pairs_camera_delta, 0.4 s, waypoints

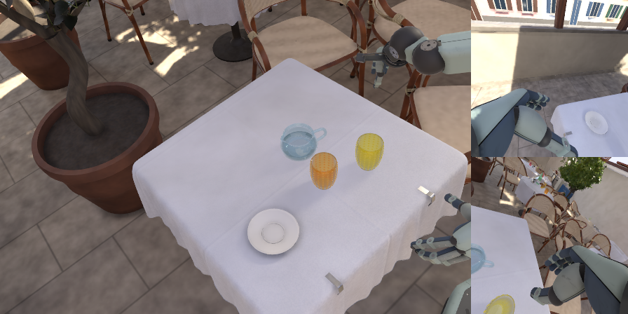R 367 -208 1055, -2 62 78, 20 -77 61, 43, tips 12 11 104, 18 67 106, 3 68 105, -10 69 102. L 324 107 658, -28 -2 96, 60 -78 16, 81, tips 13 10 103, 18 -89 104, 3 -89 105, -11 -90 102. Camera 1060, -16 -63 -76

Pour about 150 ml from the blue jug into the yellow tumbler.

R: position x=-53 y=+32 z=+48 rotation rx=-0.1 ry=-8.1 rz=-15.0 grip=+1 thumb thumb_x=+0 thumb_y=+0 thumb_z=+0 index index_x=+0 index_y=+0 index_z=+0 middle middle_x=+0 middle_y=+0 middle_z=+0 ring ring_x=+0 ring_y=+0 ring_z=+0 | L: position x=+0 y=+0 z=+0
